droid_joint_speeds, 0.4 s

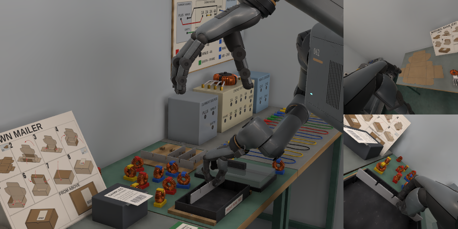R joints -23 50 -43 131 -28 -84 97, 339 -271 59, 7 -10 -99, 76 -64 12, 0, tips 16 40 123, 24 53 125, 6 54 124, -14 42 57. L joints 19 90 17 123 87 -90 38, 493 352 503, 0 0 -100, -100 0 0, 96, tips 17 13 122, 29 -106 123, 6 -107 125, -18 -107 121. Torso joints 738. Base. Camera 690 1203 687, -14 -95 -27, -99 14 1

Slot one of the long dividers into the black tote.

[0.03, -0.02, -0.02, -0.04, -0.01, -0.03, -0.02, 1.00, 0.000, 0.000, 0.000, 0.000, 0.000, 0.000, 0.000, 0.000, 0.000, 0.000, 0.000, 0.000, 0.00, 0.00, 0.00, 0.00, 0.00, 0.00, 0.00, 0.00, 0.000, 0.000, 0.000, 0.000, 0.000, 0.000, 0.000, 0.000, 0.000, 0.000, 0.000, 0.000, 0.000, 0.000, 0.000, 0.000]
